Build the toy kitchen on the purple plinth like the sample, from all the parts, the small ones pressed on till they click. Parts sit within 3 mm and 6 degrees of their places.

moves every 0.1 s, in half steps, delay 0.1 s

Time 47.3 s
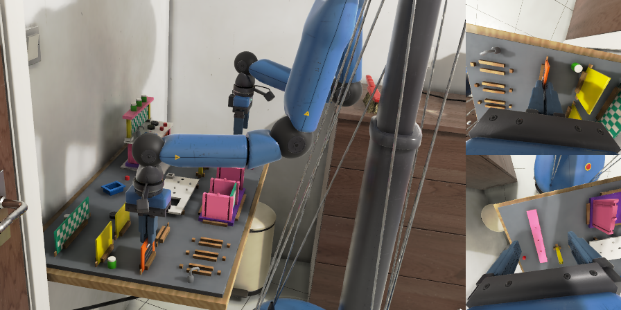C523 R519656658500600500481500402094e593605629 L464673517499600500402499518003e543605528

hold
hold
L500484500
L500464500
L501436502
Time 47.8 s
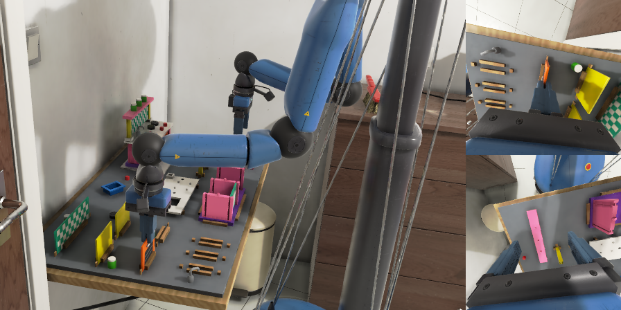C523 R519656658500600500481500402094e593605629 L464672517499600500402499518003e543606528

L505416506
L518416527
L532430549
L546458571
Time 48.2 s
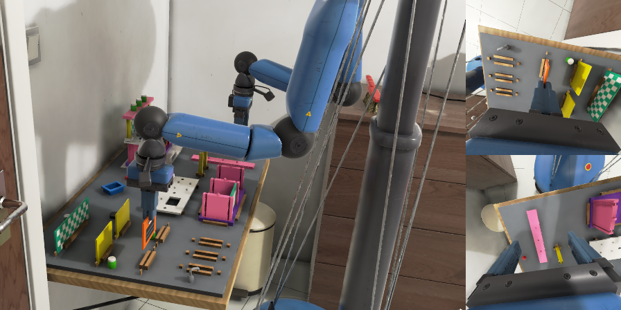C523 R519656658500600500481500402094e593605629 L465656520499600500402499518003e545606528

L554482586
L558494590
L556496589
L556496589
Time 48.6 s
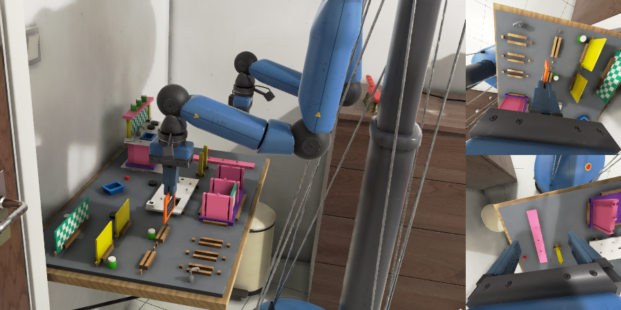C523 R519656658500600500481500402094e593605629 L476650537499600500402499518003e555607530

L558496590
L558498590
L558498590
L558496590
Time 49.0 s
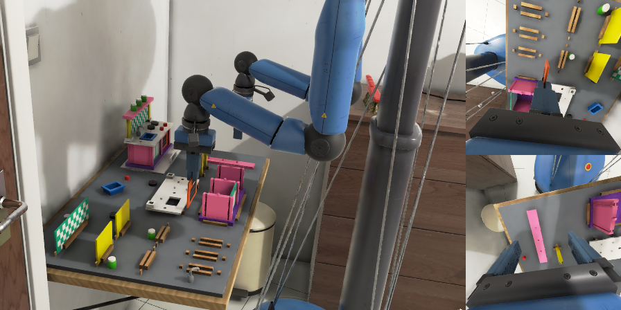C523 R519656658500600500481500402094e593605629 L489649556499600500402499518003e562606528

L558496590
L558496590
L556496592
L555496590
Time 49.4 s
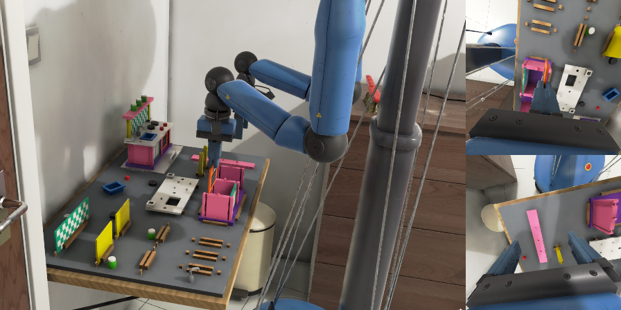C523 R519656658500600500481500402094e593605629 L501648576499600500402499518003e562606526

L556496589
L554498586
L549500577
L535510555
